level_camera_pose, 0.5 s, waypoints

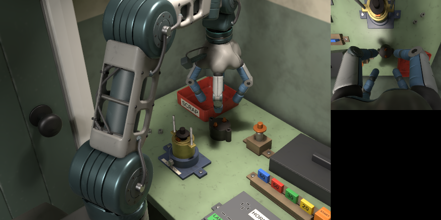R 88 644 931, 0 100 0, 14 0 99, 64, tips 0 -42 157, 41 0 157, 0 42 157, -42 0 157. Camera 767, -4 59 81, 100 7 0
R522661483500600500514500599064t500500500i500500500m500500500r500500500

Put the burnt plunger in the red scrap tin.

R503653464500600500514500599065i501500500r499500500
